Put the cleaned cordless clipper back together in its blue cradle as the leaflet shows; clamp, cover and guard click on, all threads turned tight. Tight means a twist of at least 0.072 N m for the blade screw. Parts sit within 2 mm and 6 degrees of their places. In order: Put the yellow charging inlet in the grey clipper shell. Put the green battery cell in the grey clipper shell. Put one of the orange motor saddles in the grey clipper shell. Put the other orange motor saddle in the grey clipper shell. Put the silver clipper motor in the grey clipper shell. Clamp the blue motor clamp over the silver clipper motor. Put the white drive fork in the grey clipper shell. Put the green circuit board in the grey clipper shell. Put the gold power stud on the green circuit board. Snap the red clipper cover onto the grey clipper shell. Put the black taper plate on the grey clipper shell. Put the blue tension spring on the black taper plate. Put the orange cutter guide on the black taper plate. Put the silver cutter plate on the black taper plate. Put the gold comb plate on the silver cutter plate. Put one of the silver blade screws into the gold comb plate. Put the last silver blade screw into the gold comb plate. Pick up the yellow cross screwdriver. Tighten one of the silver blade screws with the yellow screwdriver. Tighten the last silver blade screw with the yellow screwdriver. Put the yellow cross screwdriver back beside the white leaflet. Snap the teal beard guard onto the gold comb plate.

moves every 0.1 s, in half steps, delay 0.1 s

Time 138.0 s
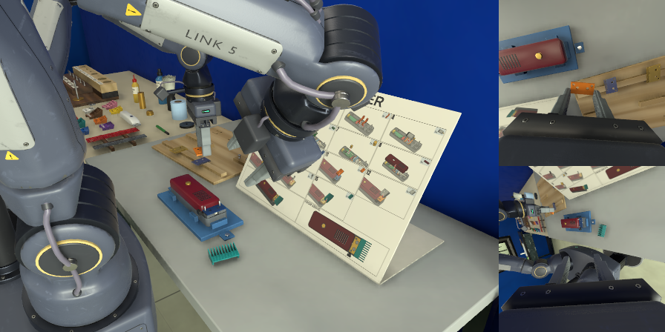C527 R494563370460571558540571442046e447490322 L469601466500600500472500596043e402503479

L509500443498540499500
L510500446500540500500
L511500444500540500500
L511500444500538500500
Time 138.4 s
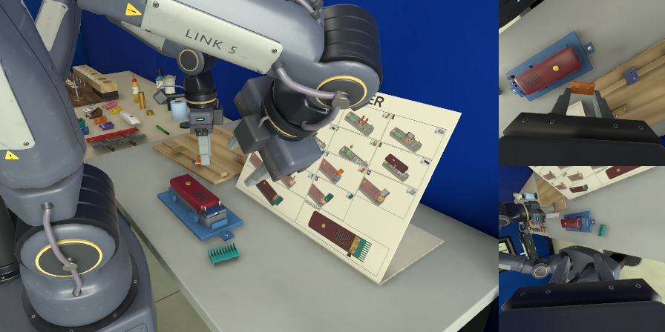C527 R494563370460571558540571442046e447490322 L471601454500600500501500600043e407504479

L511500444500538500500
L511500444500538500500
L509500443498540499500
L509500443500540500500
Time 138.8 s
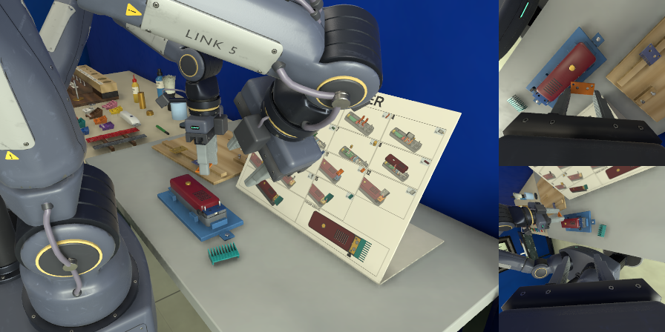C527 R494563370460571558540571442046e447490322 L474601442500600500528500596043e414506478

L511498444500540500500
L510500446500538500500e537516491
L510500446498538499500e537518491
L510500446498538499500e539516487
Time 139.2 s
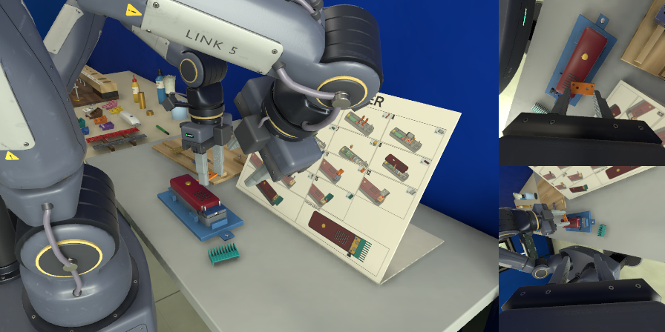C527 R494563370460571558540571442046e447490322 L476601430500600500555500584043e422509475

L509500443500540500500e539516483
L508506449501538498500
L507512458501534498500
L503524470500522500500
